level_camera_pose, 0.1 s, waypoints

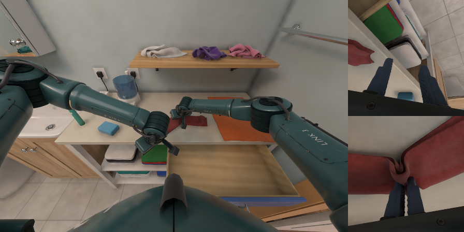R 21 506 528, -17 86 48, -95 -1 -33, 6. L -103 426 270, -27 92 26, -69 0 -72, 42. Base. Head 0 43. Camera 1405, 0 68 73, 100 0 0
R505627382483586548405499467006 L474606318473592526431500428042 B500500500 E500500

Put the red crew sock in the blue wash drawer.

R505628382484586548405500468004 L474606318472592527430500428043 E498500
